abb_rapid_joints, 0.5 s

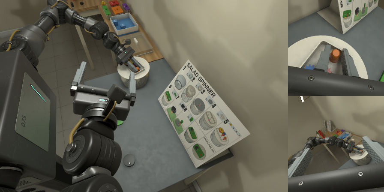R joints 89 48 -43 142 -42 -5 -37, 387 -53 519, 27 96 -7, 91 -28 -31, 110. L joints 87 73 -108 113 -17 5 -104, 546 317 143, 53 -63 -57, -77 -64 0, 25. Torso joints 778. Camera 395 -358 818, 16 56 -81, 96 -29 -2
T_ROB_R: MoveAbsJ [88.8,47.6,-42.5,142.3,-42.2,-5.4,-36.7], vmax, fine, tool0;
T_ROB_R: g_MoveTo 110.0;
T_ROB_L: MoveAbsJ [87.2,73.1,-108.0,112.8,-17.4,4.7,-103.7], vmax, fine, tool0;
T_ROB_L: g_MoveTo 24.6;
Set_torso [777.6];

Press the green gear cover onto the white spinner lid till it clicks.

T_ROB_R: MoveAbsJ [88.8,47.7,-42.5,142.3,-42.2,-5.4,-36.6], vmax, fine, tool0;
T_ROB_L: MoveAbsJ [91.6,74.9,-105.5,118.0,-24.1,5.0,-101.3], vmax, fine, tool0;
